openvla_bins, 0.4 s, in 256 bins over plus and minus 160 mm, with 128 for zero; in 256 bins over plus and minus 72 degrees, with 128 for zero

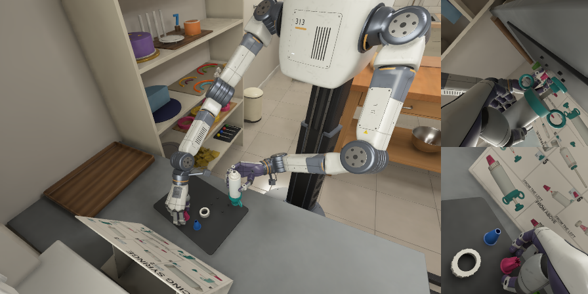R -143 270 879, 6 77 63, -23 63 -74, 42, tips 15 18 125, 23 75 126, 6 75 125, -10 40 66, -21 39 60. L 54 151 847, -55 53 -64, 83 27 -49, 36, tips 15 -20 124, 21 -71 125, 4 -71 125, -12 -71 121, -28 -68 109. Camera 787, -6 -77 -64

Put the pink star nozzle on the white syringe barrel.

128 127 129 128 128 128 111 128 128 128 128 128 128 128 128 128 128 128 128 128 128 128 128 128 128 128 128 128 56 127 128 128 128 128 128 128 128 128 128 128 128 129 128 128
